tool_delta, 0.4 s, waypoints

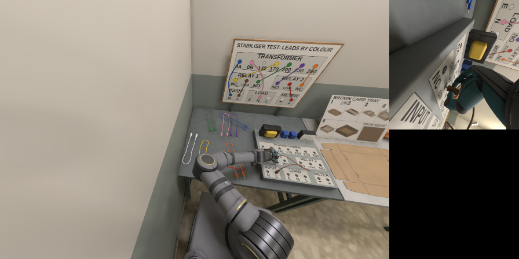R 495 705 362, 77 58 -28, 34 0 94, 6, tips 14 25 91, 15 49 92, 5 37 53. Base. Camera 765, 0 77 64, 100 0 0

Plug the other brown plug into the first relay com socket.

R496500502500500500504t500498500i499506500m500500506 B500500500
